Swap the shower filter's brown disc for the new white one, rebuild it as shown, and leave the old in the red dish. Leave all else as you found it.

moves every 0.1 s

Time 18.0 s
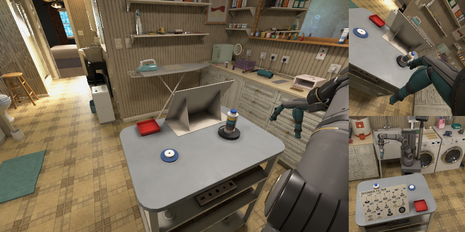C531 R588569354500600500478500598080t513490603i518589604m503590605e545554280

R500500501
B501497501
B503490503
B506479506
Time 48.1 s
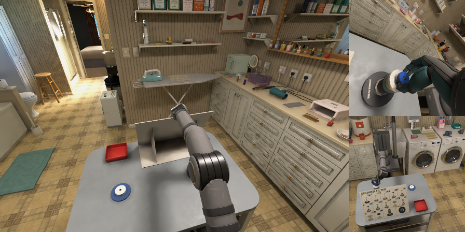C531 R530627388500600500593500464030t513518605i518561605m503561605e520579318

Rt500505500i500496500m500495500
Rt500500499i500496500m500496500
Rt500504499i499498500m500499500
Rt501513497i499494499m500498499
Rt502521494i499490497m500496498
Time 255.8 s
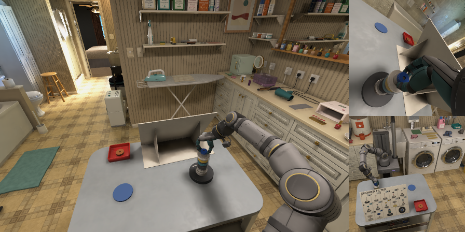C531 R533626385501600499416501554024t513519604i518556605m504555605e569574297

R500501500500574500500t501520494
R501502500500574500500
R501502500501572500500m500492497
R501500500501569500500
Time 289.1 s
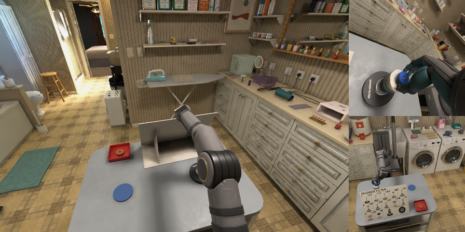C531 R533627385500600500592500461034t513516604i518563606m503562605e526576317

R501500501500454500500
R501500500500434500500e515452450
R500499498500427500500
R500499499500425500500
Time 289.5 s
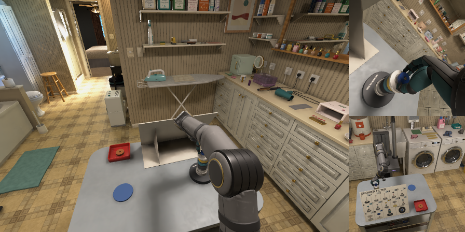C531 R534627385500600500596500527034t513516604i518563606m503562605e530564305

R499499499500425500500
R500500499500426500500
R500500499500428501500
R500500500501432501500
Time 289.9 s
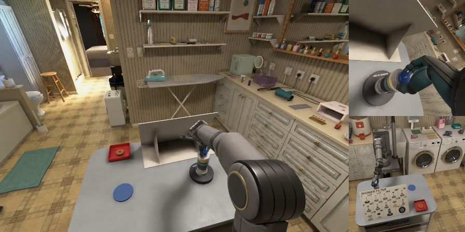C531 R533628385500600498545502589034t513516604i518563606m503562605e534555289

R501499501501437501500e525497486
R502499502501440501500
R502499503501439501500
R501497503501435502500
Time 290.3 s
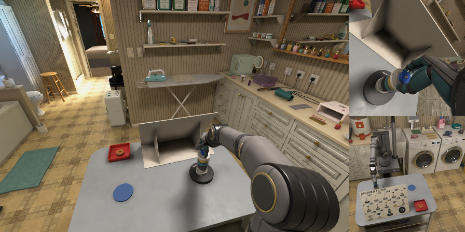C531 R533628385502600498488502599034t513516604i518563606m503562605e543555286

R500496503501431503500
R501495502501427503500e569549533
R501496502500426503500
R502498501500425502500
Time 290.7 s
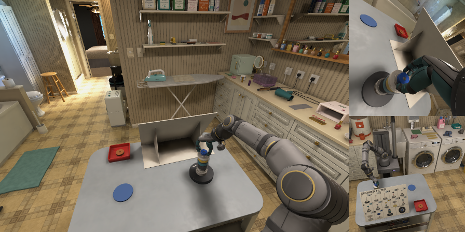C531 R533627385502600500421501562034t513516604i518563606m503562605e563568295

R502500501499425502500
R502502500499430502500
R501502499498450501500
hold
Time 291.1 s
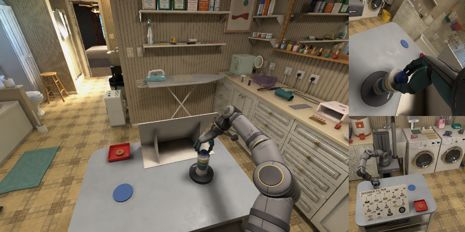C531 R533627385500600501401500485034t513516604i518563606m503562605e563585313

hold
R501500499t500503500i499495499m500497500
Rt500505500i499493499m500495500
hold
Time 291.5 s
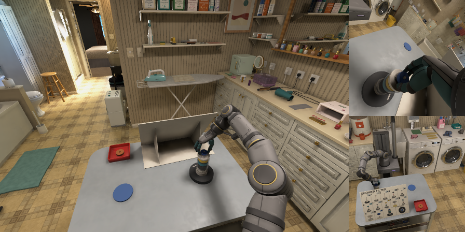C531 R533628385500600500402500481028t513518604i518559605m503559605e561587315

Rt500501500i500501500m500495500
Rt500502500i500499500m501500500
Rt500506499i500496499m500500499
R500500500500505500500
R500500500500525500500m500499500
